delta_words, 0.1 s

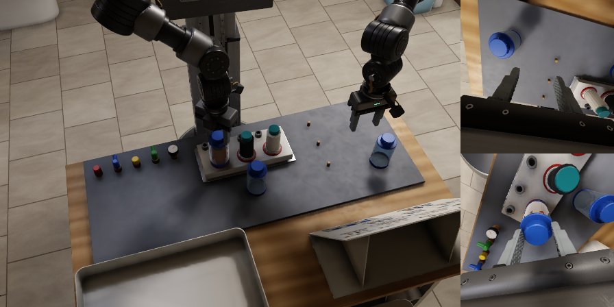R -61 1030 820, 0 100 0, 86 0 -52, 47. L 348 991 824, 0 100 0, -96 0 -27, 58. Base. Camera 1200, -2 81 59, 100 3 0

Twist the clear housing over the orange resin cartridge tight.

R away 1 ccw 10 close 12 L right 0
